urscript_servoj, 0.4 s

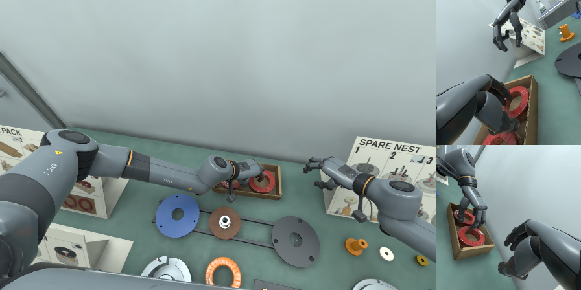R joints -13 75 -29 108 -26 12 79, 473 -276 140, 29 24 -93, 73 57 38, 35, tips 17 21 123, 26 72 125, 6 72 125, -13 40 66. L joints 57 37 -102 91 -16 -16 89, 480 -86 58, 12 -21 -97, -52 82 -24, 38, tips 16 -17 124, 26 -72 125, 6 -72 125, -13 -40 66. Torso joints 820. Base. Head 6 52. Camera 126 7 718, 61 6 -79, 10 -99 0
servoj([-0.2260, 1.3121, -0.4982, 1.8796, -0.4543, 0.2007, 1.3784]) # right
rq_move(163) # right
set_thumb([0.017, 0.021, 0.123]) # right
set_index([0.026, 0.072, 0.125]) # right
set_middle([0.006, 0.072, 0.125]) # right
set_ring([-0.013, 0.040, 0.066]) # right
servoj([0.9883, 0.6490, -1.7720, 1.5930, -0.2782, -0.2861, 1.5503]) # left
rq_move(153) # left
set_thumb([0.016, -0.017, 0.124]) # left
set_index([0.026, -0.072, 0.125]) # left
set_middle([0.006, -0.072, 0.125]) # left
set_ring([-0.013, -0.040, 0.066]) # left
set_torso([0.820])
set_base([0.000, 0.000, 0.0000])
set_head([0.1033, 0.9085])

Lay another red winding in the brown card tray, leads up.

rq_move(164) # right
set_thumb([0.017, 0.021, 0.124]) # right
servoj([0.9837, 0.8988, -1.7190, 1.7546, -0.3119, -0.1636, 1.5050]) # left
rq_move(164) # left
set_thumb([0.016, -0.021, 0.124]) # left
set_head([0.1013, 0.9064])
